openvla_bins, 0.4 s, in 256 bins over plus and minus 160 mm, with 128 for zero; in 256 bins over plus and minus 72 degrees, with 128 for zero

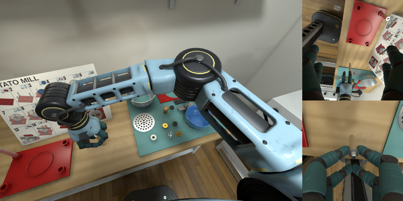R -198 144 433, 3 64 77, 91 -34 24, 9, tips 18 -11 131, 19 14 131, -19 4 128, -19 -6 128. L -496 135 213, 20 54 81, -51 -65 56, 112, tips 19 66 131, 19 -66 131, -19 -66 131, -19 66 131. Base. Camera 1412, 0 -65 -76

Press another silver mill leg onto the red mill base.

129 128 128 128 128 128 0 128 128 128 128 128 128 128 128 128 128 128 128 129 128 128 128 128 128 255 128 128 128 128 128 128 128 128 128 128 128 128 128 139 129
